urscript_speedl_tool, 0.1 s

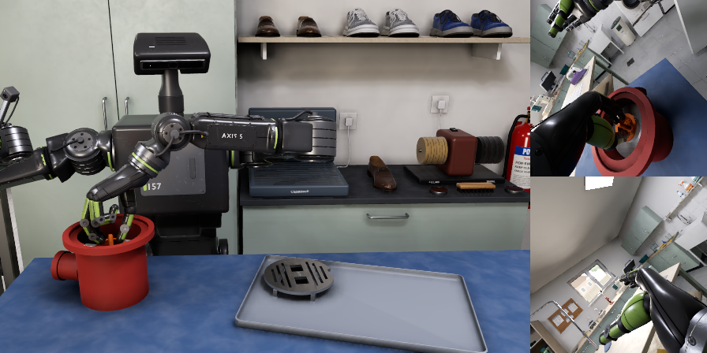R -547 169 761, 31 -13 -94, -92 -28 -27, 96, tips 15 -12 123, 21 106 124, 4 106 125, -13 107 122, -28 104 102. L -281 371 817, -4 98 -18, 97 8 23, 18, tips 15 -30 125, 24 -63 125, 6 -63 126, -10 -41 64, -21 -39 59. Camera 488, 0 30 95, 100 0 0

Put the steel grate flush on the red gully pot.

speedl(in_tool([0.000, 0.000, 0.000, 0.00, 0.00, 0.00]), a=5) # right
rq_move(0) # right
set_thumb([0.000, 0.000, 0.000]) # right
set_index([0.000, 0.000, 0.000]) # right
set_middle([0.000, 0.000, 0.000]) # right
set_ring([0.000, 0.000, 0.000]) # right
set_little([0.000, 0.000, 0.000]) # right
speedl(in_tool([-0.004, -0.002, -0.020, 0.00, 0.00, 0.00]), a=5) # left
rq_move(208) # left
set_thumb([0.000, 0.000, 0.000]) # left
set_index([0.000, 0.000, 0.000]) # left
set_middle([0.000, 0.000, 0.000]) # left
set_ring([0.003, 0.010, 0.011]) # left
set_little([0.000, 0.000, 0.000]) # left
